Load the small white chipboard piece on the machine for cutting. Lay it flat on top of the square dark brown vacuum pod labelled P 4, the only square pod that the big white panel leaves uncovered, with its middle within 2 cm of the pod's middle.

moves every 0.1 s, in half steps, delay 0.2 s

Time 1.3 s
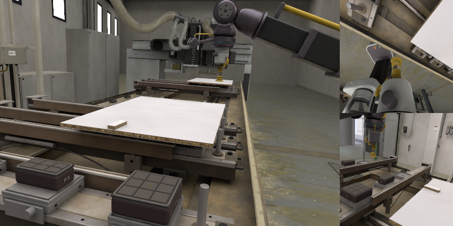C512 R537512434500600500451500587040e560473428

hold
R493502505
R479504514
R461508527
R445512539
R431514549
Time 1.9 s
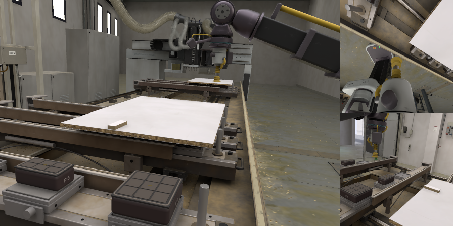C512 R535513436500600500451500587040e559473429

R420516557
R414520559
R412522562
R411524561
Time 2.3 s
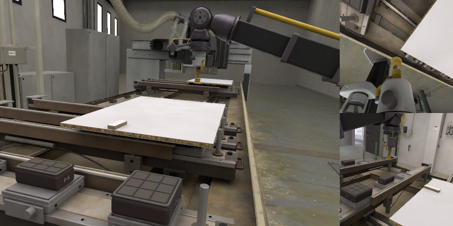C512 R520516446500600500451500587040e545475438

R413524560
R413526560
R414528563
R412528562
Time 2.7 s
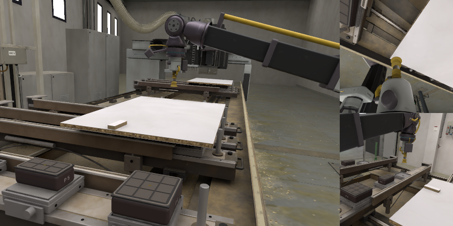C512 R502521459500600500451500587040e527478450

R413530560
R413532560
R413534560
R414536559
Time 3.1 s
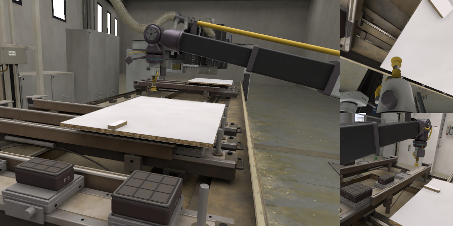C512 R484527472500600500451500587040e509483462

R418538556
R418542556
R420546557
R426548554
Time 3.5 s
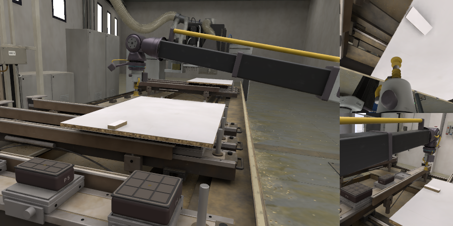C512 R466535484500600500451500587040e491489473

R437550546
R450546534
R464540526
R475532516
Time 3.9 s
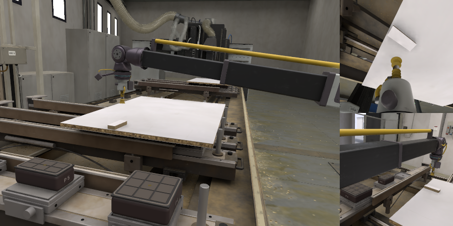C512 R452545494500600500451500587040e476498484

R486522509
R495512502
hold
hold
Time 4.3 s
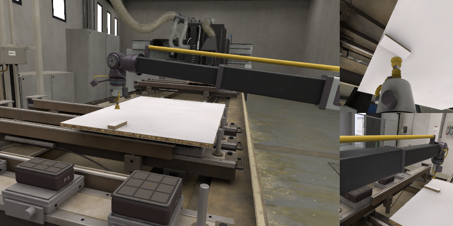C512 R447551497500600500451500587040e470504488

hold
R503518499500500500460
R504536497
R504550497
R503550499
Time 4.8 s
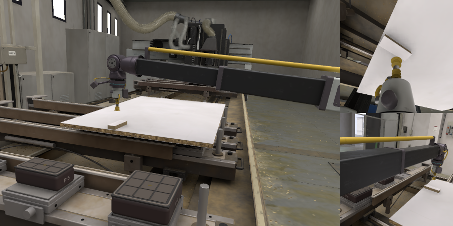C512 R447554497500600500451500587040e470506487

R500544500
R500536500
R500526500
R501516498
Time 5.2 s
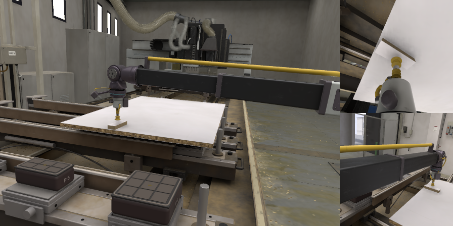C512 R448564497500600500451500587000e471515487

R500506500
hold
hold
R500490500
R502476496
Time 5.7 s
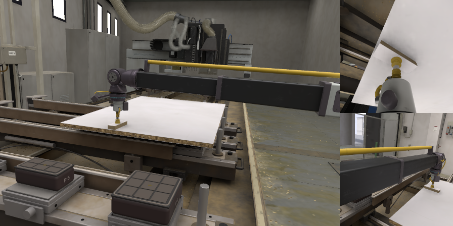C512 R448566497500600500451500587000e471518487

R507456483
R512448468
R521452443
R530460423
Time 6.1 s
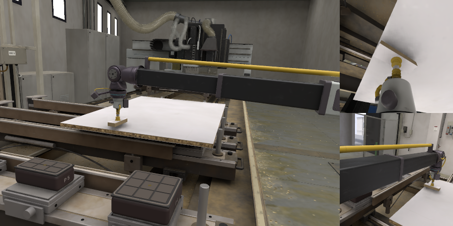C512 R448562496500600500451500587000e472514486

R536468406
R539478396
R540486395
R541490393
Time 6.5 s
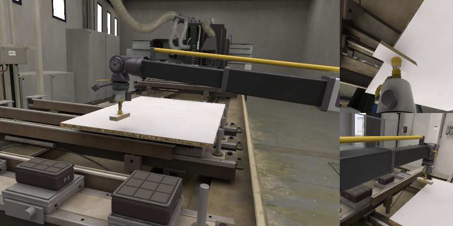C512 R454553481500600500451500587000e478506472

R542492396
R541494393
R541496393
R540498395
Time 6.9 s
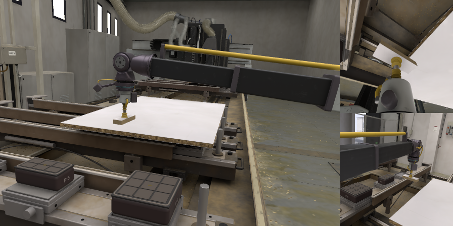C512 R462551459500600500451500587000e487504452

R541502393
R541502393
R541504393
R542504391
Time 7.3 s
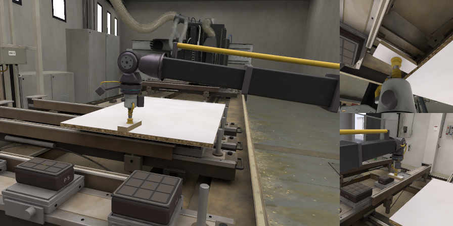C512 R471550437500600500451500587000e496504432

R541508393
R540510395
R539516396
R539520396
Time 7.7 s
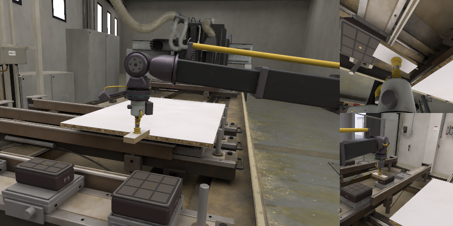C512 R480551415500600500451500587000e505505412

R536526408
R530532423
R519540447
R512542470
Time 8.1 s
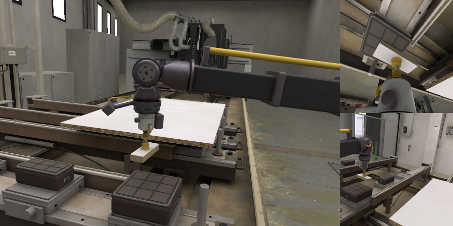C512 R488556394500600500451500587000e513509394

R505534487
R501522494
hold
R500504500
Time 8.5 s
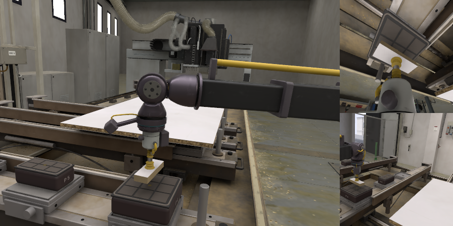C512 R491563386500600500451500587000e516516387

hold
hold
hold
R501510503
R503520504
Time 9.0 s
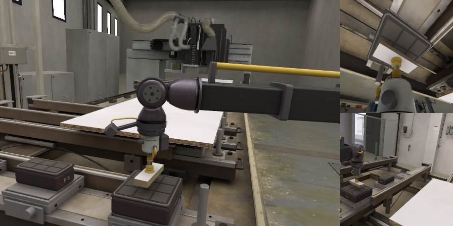C512 R491565386500600500451500587000e516517387

R503526504
R502524501
R500518500
R498512499
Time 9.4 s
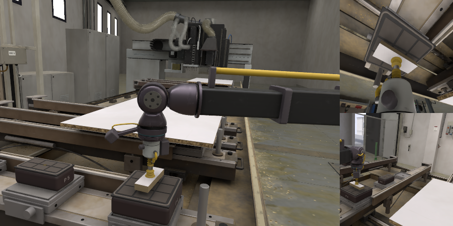C512 R491569386500600500451500587000e516520387

R500506500
R500504500
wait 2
R500504500500500500530
hold
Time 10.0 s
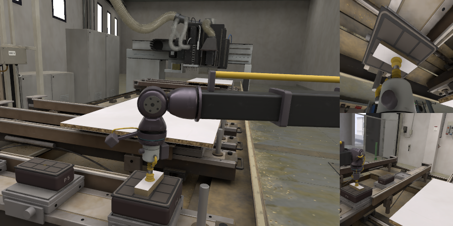C512 R491571386500600500451500587000e516522387

hold
hold
hold
hold
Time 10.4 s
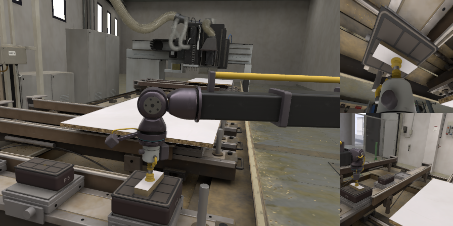C512 R491571386500600500451500587040e516523387

R500496500
R500490500
R500476500
R500458500
R500438500
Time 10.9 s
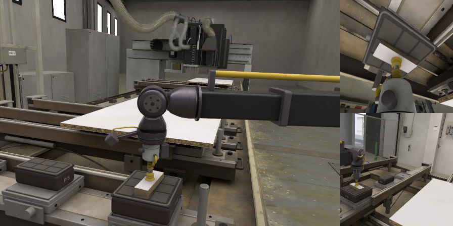C512 R491570386500600500451500587040e516522387

R500420500
R500414500
R500420500
R500438500
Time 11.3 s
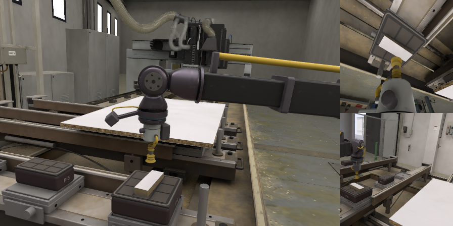C512 R491559386500600500451500587040e516512387

R500458500
R500478500
R500492500
hold
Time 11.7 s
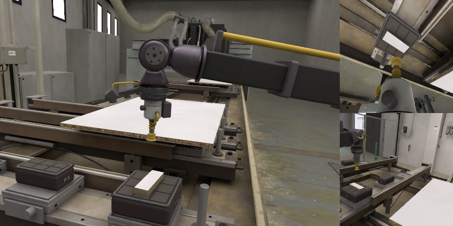C512 R491545386500600500451500587040e516500387

hold
hold
hold
hold
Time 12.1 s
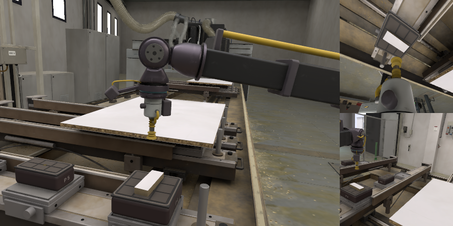C512 R491544386500600500451500587040e516499387

hold
hold
hold
hold
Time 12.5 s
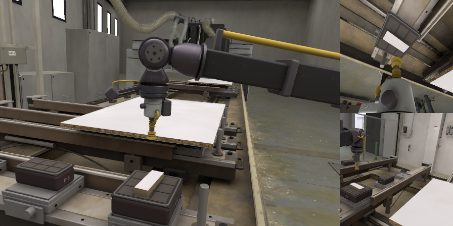C512 R491544386500600500451500587040e516499387

done
